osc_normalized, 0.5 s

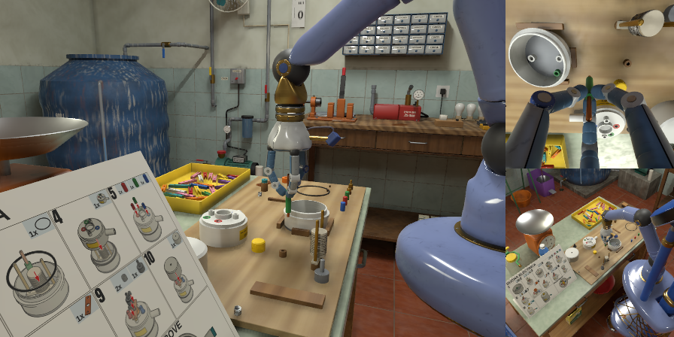R 440 149 129, -1 -1 -100, 19 98 -1, 7, tips 0 -12 146, 10 5 146, -10 5 146. Base. Camera 18 804 371, 60 -76 -25, -78 -62 1

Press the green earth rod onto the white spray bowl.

[0.185, -0.352, 0.002, -0.008, 0.011, -0.006, 1.00, 0.000, 0.000, 0.000, 0.000, 0.000, 0.000, 0.000, 0.000, 0.000, 0.000, 0.000, 0.000]
